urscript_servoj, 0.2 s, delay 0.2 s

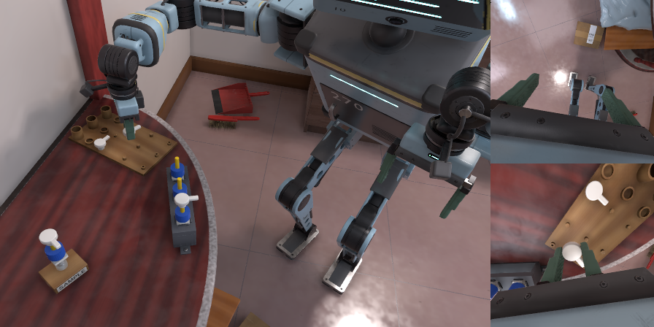R joints 110 76 -74 100 84 -88 52, 497 -475 106, 0 -1 -100, -47 -88 1, 30. L joints 151 53 -83 131 116 -99 81, 380 206 297, 0 0 -100, 0 -100 0, 110. Torso joints 210. Base. Camera 961 229 805, -59 -40 -70, -63 77 9
servoj([1.9145, 1.3295, -1.2986, 1.7515, 1.4747, -1.5408, 0.9032]) # right
rq_move(186) # right
servoj([2.6300, 0.9218, -1.4500, 2.2862, 2.0315, -1.7315, 1.4165]) # left
rq_move(0) # left
set_torso([0.210])
set_base([0.000, 0.000, 0.0000])

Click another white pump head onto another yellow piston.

servoj([1.9636, 1.1219, -1.2666, 1.8517, 1.4640, -1.6598, 1.4786]) # right
rq_move(213) # right
servoj([2.6303, 0.9226, -1.4493, 2.2863, 2.0318, -1.7314, 1.4159]) # left
set_base([0.000, 0.000, -0.0001])
